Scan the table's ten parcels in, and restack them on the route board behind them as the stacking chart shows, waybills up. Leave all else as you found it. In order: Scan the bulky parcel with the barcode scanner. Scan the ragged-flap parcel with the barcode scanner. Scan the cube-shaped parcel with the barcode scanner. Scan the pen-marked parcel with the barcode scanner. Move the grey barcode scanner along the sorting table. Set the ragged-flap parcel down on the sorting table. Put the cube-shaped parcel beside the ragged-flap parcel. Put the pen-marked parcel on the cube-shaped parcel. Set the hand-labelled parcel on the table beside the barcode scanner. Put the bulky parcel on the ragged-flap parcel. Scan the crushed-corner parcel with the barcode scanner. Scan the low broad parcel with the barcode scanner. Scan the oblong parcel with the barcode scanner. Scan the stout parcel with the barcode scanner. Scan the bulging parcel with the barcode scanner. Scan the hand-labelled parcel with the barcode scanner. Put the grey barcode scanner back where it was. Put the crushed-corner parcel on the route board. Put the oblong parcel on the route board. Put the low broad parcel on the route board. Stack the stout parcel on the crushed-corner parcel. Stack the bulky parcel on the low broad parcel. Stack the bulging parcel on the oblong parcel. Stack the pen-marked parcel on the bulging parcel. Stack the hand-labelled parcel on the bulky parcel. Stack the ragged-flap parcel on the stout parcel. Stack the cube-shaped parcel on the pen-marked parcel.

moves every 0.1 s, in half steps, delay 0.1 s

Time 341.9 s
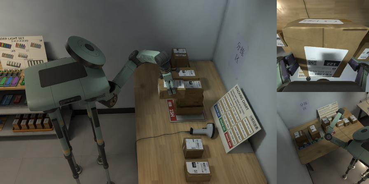C544 R554766546531595501496500600119e494756610

R543496601
R545498600
R546500602
R546498602
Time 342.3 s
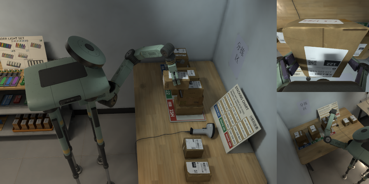C544 R565766571531595501496501600119e487758617

R545498600
R546498602
R545504600
R545510600
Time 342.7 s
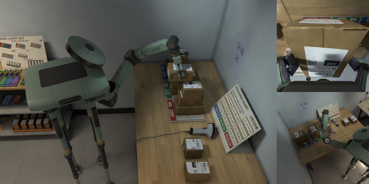C544 R574766590530595501496501600119e486760618

R544524599
R544536592
R541548587
R540554583
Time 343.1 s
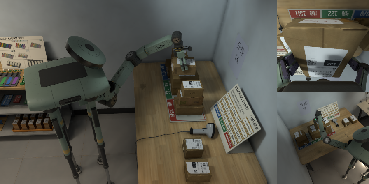C544 R583771612530595501496501600119e489762618

R538558584
R538556577
R531544563
R522532547
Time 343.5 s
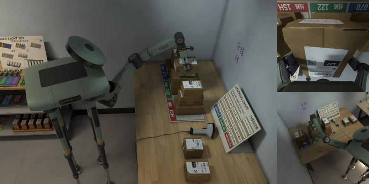C544 R591784631531595500496501600119e494768617

R513514520
hold
hold
hold
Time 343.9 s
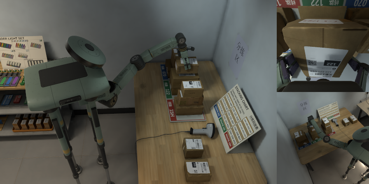C544 R594789637531595501495500600119e496769615

hold
hold
hold
R501496497
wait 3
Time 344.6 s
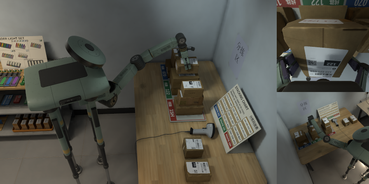C544 R595789637531595501495500600119e497769615

R496514502
R493532503
R493534503
R496522502
